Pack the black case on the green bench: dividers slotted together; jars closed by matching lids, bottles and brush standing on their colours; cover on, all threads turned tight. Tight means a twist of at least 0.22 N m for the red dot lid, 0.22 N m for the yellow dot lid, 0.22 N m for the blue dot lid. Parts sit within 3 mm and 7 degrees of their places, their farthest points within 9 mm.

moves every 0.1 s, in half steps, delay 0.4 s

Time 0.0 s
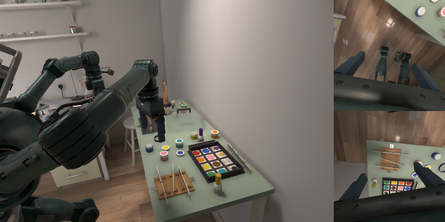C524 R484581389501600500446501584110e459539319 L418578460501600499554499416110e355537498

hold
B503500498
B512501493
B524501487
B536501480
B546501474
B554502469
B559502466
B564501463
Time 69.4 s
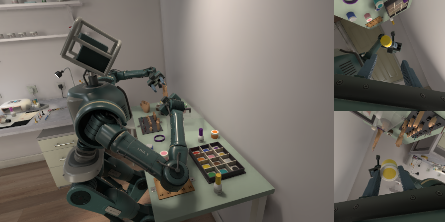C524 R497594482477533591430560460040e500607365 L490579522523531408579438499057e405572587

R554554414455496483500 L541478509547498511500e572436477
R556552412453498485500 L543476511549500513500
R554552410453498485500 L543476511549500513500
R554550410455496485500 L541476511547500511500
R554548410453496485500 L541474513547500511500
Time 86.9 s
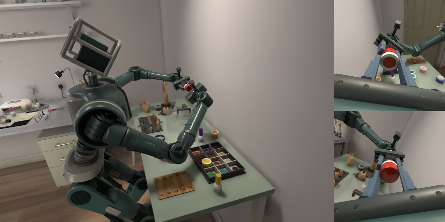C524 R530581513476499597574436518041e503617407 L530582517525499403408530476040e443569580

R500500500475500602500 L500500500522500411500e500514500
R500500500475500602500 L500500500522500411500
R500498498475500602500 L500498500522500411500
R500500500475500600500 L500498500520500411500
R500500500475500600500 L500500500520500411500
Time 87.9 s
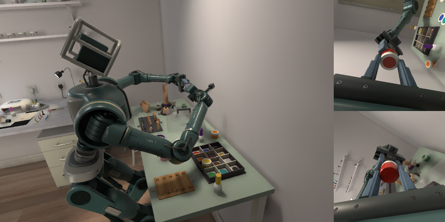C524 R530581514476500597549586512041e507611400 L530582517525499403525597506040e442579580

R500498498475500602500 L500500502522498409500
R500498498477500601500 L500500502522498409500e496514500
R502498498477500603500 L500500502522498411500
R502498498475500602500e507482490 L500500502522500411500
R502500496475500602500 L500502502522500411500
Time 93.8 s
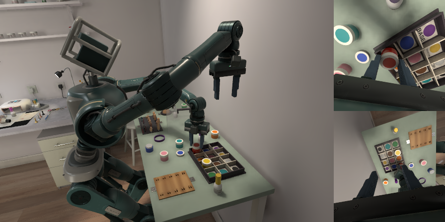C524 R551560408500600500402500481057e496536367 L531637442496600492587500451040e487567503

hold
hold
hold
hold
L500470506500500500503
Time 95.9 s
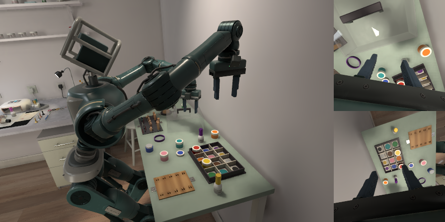C524 R551560408500600500402500481057e496536367 L530611501498600495588499452056e471549550

L498508614502498500500
L498516610504498500500
L498526608e472516530
L498534608502500498500e476518526
L499538606502500498500
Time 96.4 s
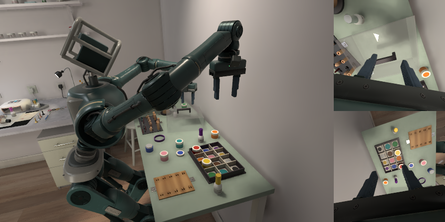C524 R551560408500600500402500481057e496536367 L530611531499600496588499453056e461552563

L499540604
L499540602502498498500
L499542606
L497542604
L498536590502500500500
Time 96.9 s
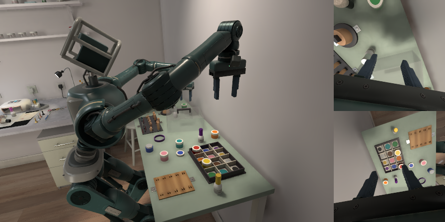C524 R551560408500600500402500481057e496536367 L529619560500600498588499453056e455558570

L499528572
L501516542502500498500
hold
hold
L500498498
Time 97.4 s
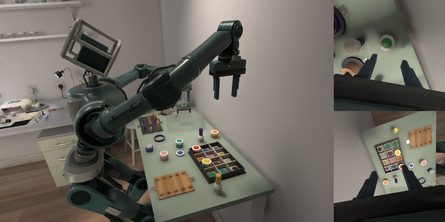C524 R551560408500600500402500481057e496536367 L529630586500600499589499454056e456567571

L500504500
L500522500
L500542500
L500548500
L500540500
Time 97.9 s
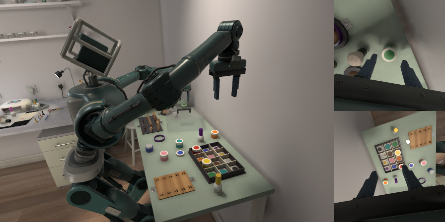C524 R551560408500600500402500481057e496536367 L529631590501600499589499454056e456567572

L500524500
hold
hold
L500498498500500500482
hold
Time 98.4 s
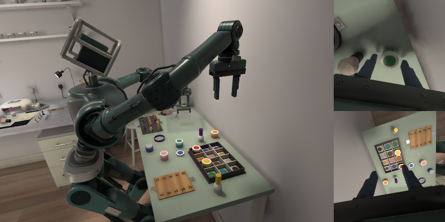C524 R551560408500600500402500481057e496536367 L529641590501600499589499454056e457572571

L500500500
hold
hold
hold
L500500500500500500497
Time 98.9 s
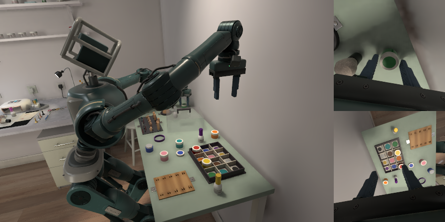C524 R551560408500600500402500481057e496536367 L529641590501600500589499454042e457572571

L500496500
L500472500e500482500
L500444498e494464500
L499420488502504500500e492456501
L498412472502508502500
L500426446500516500500
L500444420500524500500
L498462408500528500500
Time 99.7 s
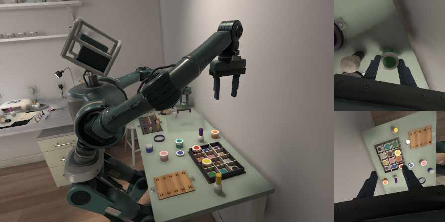C524 R551560408500600500402500481057e496536367 L529633589501600500589499454040e456566571

L499470402500528502500
L497476400500530502500
L499474400500530500500
L499474400498530500500e513476483
L499474398498530502500
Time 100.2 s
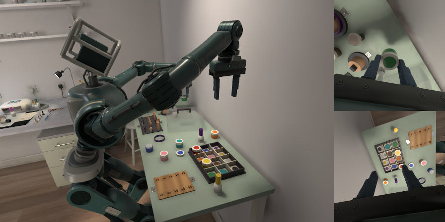C524 R551560408500600500402500481057e496536367 L528617571501600500578499438040e454557571

L499474400500530502500
L499474400500530500500
L497474400500530500500
L497474400500530500500
L499474400500530502500e531478456
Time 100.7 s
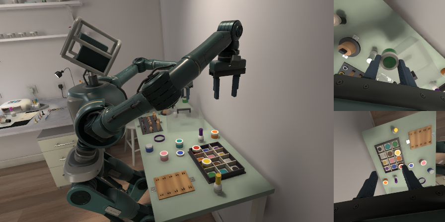C524 R551560408500600500402500481057e496536367 L528610544500600500558500419040e458552566

L499474404498528502500e531478454
L500478414498526500500e527482458
L499482432500522500500
L499490460500512500500
hold
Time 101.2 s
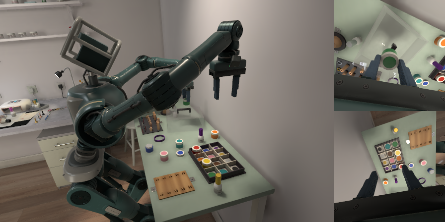C524 R551560408500600500402500481057e496536367 L527603517500600501534501406040e465547556

L500500500
hold
hold
hold
hold
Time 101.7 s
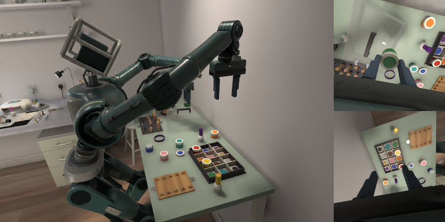C524 R551560408500600500402500481057e496536367 L527600505500600500522500402040e468545551

L502500502
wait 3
B500498500
B500494500
B500488500
L500500498 B500481500
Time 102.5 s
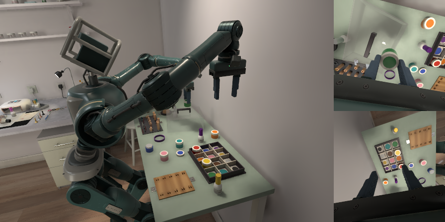C524 R551560408500600500402500481057e496536367 L527600505500600500522500402040e468545551

B500475500
B500471500
B499467499
B499465499
B500465500
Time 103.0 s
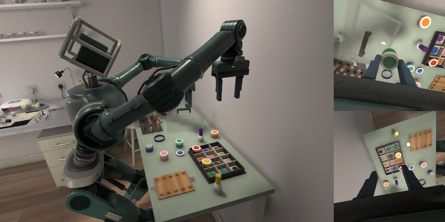C524 R553560401500600500402500481057e498536360 L529600498500600500522500402040e470545544

B500465500
B500467500
B499470500
B500474500
B500479500
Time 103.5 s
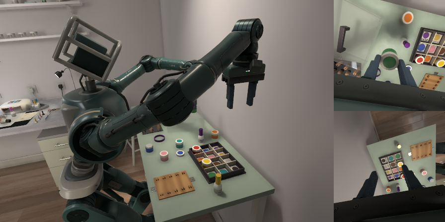C524 R557560383500600500402500481057e502536342 L533600480500600500522500402040e475545526

B500485499
B500491500
hold
hold
hold
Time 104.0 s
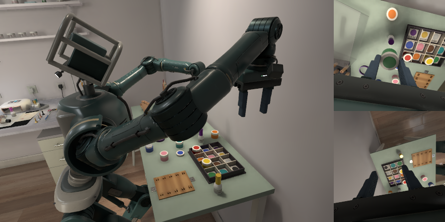C524 R560560370500600500402500482057e505536329 L536600467500600500522500402040e478545513

hold
hold
hold
L502510474500490500500
L504522446500480500500
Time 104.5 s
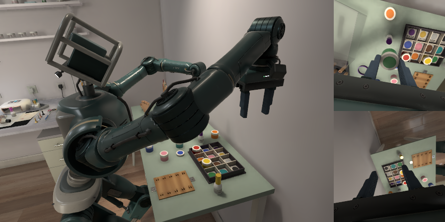C524 R560560370500600500402500481057e505536328 L536600467500600500522500402040e478545513

L507534422500472500500
L508538412500466500500
L506540408500464500500
L507542406500464498500e533508430
L509540406500464498500e529508426
L509540406498466500500e527514424
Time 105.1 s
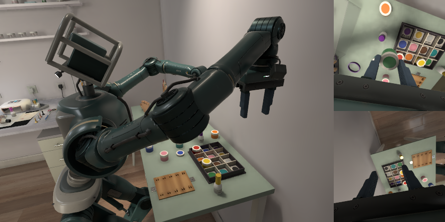C524 R560560370500600500402500481057e506536328 L538605455500600500537500407040e484547503

L509540406498466500500
L509540406498464498500
L507538406500464498500
L506538408500466500500
L508536420500470500500
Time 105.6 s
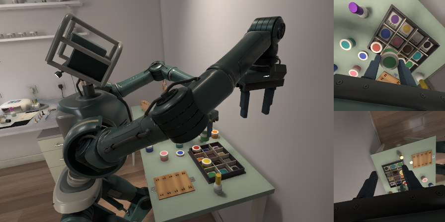C524 R560560370500600500402500481057e505536328 L539616430500600500565500424040e492550483

L506528438498476498500
L503514464498486498500
L501504486
hold
hold
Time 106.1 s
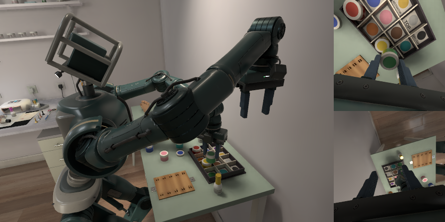C524 R560560370500600500402500481057e506536328 L541626406499600500585501447040e494559461

hold
hold
L500498502
hold
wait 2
L500526500
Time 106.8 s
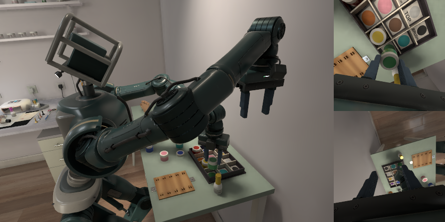C524 R560560370500600500402500481057e506536328 L541627403500600500587500451040e494559460

L500552498
L500560498
L500550500
L500528500
L500512500500500500513
hold
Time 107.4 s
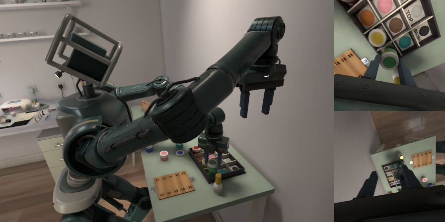C524 R560560370500600500402500481057e505536328 L542634403500600500587500451040e495564459

hold
hold
hold
hold
L500472504
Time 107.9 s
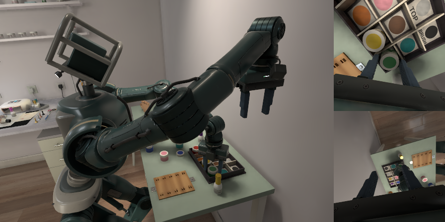C524 R560560370500600500402500481057e505536328 L542640403500600500587500451053e495566459

L497444512
L495430536
R498502504500498500500 L494430564e491440566
R487518519500484500500e494496494 L492434580
R473538536500468500500e493500489 L488438583
R462554551500454500500e499510488 L488442585
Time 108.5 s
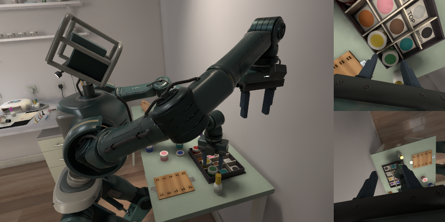C524 R560560370500600500402500481057e506536328 L541630407500600500587500451053e495560464

R457562563500446500500 L490442586
R453568569502442500500 L490440588
R451570569502442500500 L490440588
R453568567502444500500 L490442588
R453568567500442500500 L490440586
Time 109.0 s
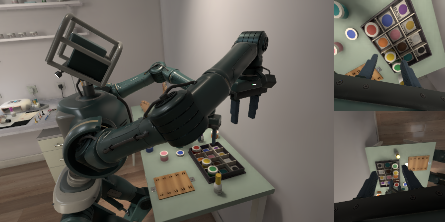C524 R553570380500600500412500452057e505538326 L538613429501600499587499451053e490547485

R455566567500442500500 L488442585
R455566565502444500500 L488442585e460476549
R453568565502444500500 L490442586e459476543
R453568565500442498500 L490442586
R453568567500442500500 L490440588502500502500
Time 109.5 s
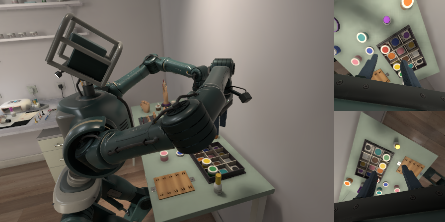C524 R541589399500600500450500414057e510543330 L536597452501600499587499451053e481540503

R453568569500442500500 L490440586
R453570567502444500500 L490440584
R453570567502442500500 L488442583
R453568567500442500500 L491448576
R453566565500444498500 L494460560
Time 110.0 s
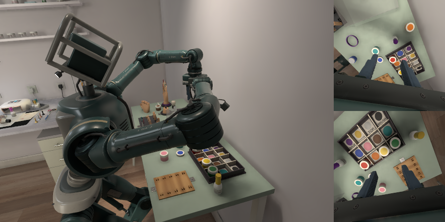C524 R529607416500600500501500400057e517550341 L533582475500600499587500451053e470536514

R453568565500444500500 L496476534
R455568565500444500500
R462560557502450500500 L500500500
R469548546502460500500
R482526527502478500500
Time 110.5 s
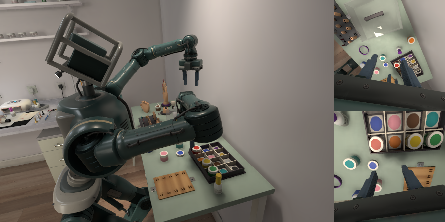C524 R516625434500600500551500414057e523559360 L531570492500600499587500451053e464534520

R493508510
R500500500500500500500
hold
hold
hold
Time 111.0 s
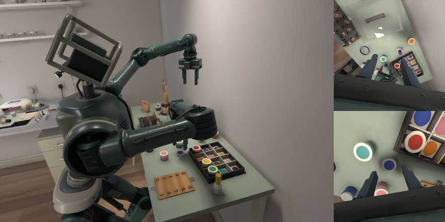C524 R509636444500600501574500433057e523565371 L531570492500600500587500451053e464534519

R500526500
R498550500
R498556500
R500544500
R500524500 L500500500
R500508500
hold
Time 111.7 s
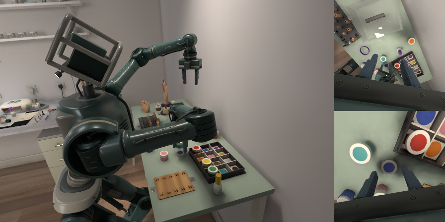C524 R509642444500600500574500433057e523569372 L531570492500600500587500451053e464534519

R500500500500500498481
hold
hold
hold
hold
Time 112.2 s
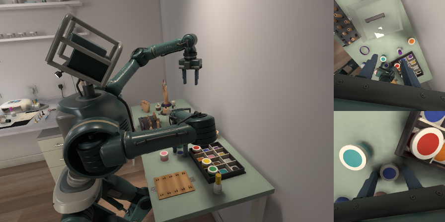C524 R509647444501600500574500433055e523571373 L531570492500600500587500451053e464534519

hold
R496470502500498500495
R486442505
R457434513500492502500
R426444523500486502500
R406460529500482500500
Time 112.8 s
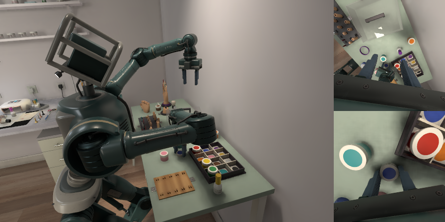C524 R509645444501600501574500433041e523570373 L531570492500600500587500451053e464534519

R402476529500480500500e480478561
R398490531500480500500
R398496531500482500500
R408500528500484500500
R428500521500488502500
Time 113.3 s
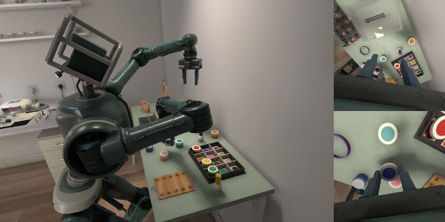C524 R490632450501600501582500443041e520562382 L531570492500600500587500451053e464534519

R459500513500492502500
hold
hold
hold
hold
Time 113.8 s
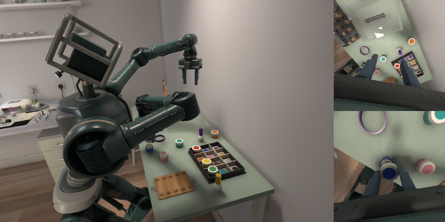C524 R469631457501600500589500454041e514561397 L531570492500600500587500451053e464534520

R500522500502500500500
R502542500502500498500
R500546500
R500538500
R500524500
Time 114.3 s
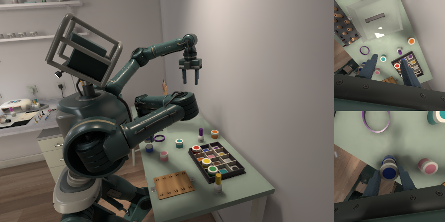C524 R469633457500600501589500454041e514562397 L531570492500600500587500451053e464534520

R500510500502508500500
R500510500502546502500
R500510500500588502500
R500510500500610502500
R500510500502612502500
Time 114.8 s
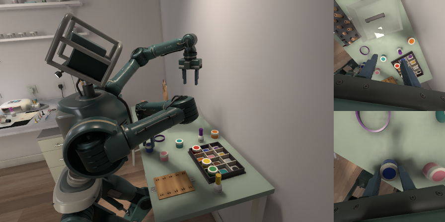C524 R469640457501600502588500453041e514565399 L531570492500600500587500451053e464534520

R500510500502614502500
R500510500502606502500
R500510500502568502500
R500510498502526502500
hold
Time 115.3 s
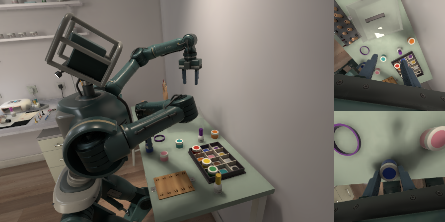C524 R469640457502600501516501401041e513564399 L531570492500600500587500451053e464534520

hold
R502480496502498502500 L497506484492482497503e492496503
R507454492506490502500 L494512468482464497500e485500511
R517444481516472501500 L489516453474450498500e483506521
R526452468526454502500 L486518445470442500500e480510527
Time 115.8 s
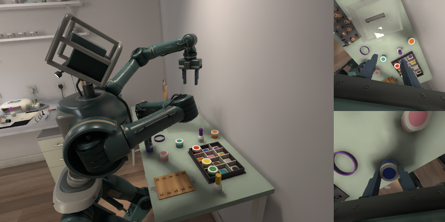C524 R469640457501600502486502401041e513564399 L531570492500600500587500451053e464534520

R531464462532446502500 L486520443468440502500e478512527
R531470460534446498500 L488520443466440506500e476514526
R529474462534446494500 L488518445463442509500e478514525
R529474462535446492500 L486518443463442511500
R531474462535448488500 L486518443463444515500
